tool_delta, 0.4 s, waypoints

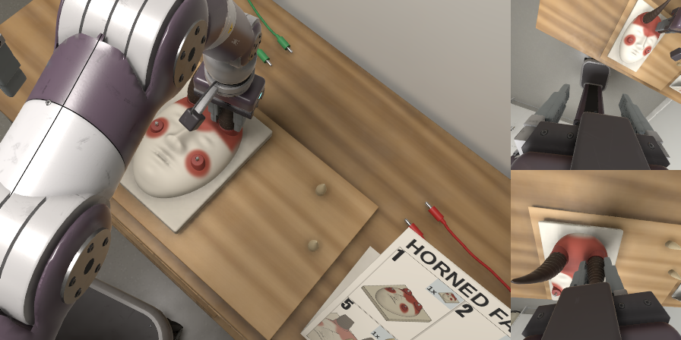R 0 754 371, 0 100 0, 91 0 -41, 31. L -281 492 300, 0 100 0, 91 0 -42, 94. Base. Camera 857, 6 94 35, 100 -6 0

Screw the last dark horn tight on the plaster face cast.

R501500500500500597491 L500500500500500500500 B500500500
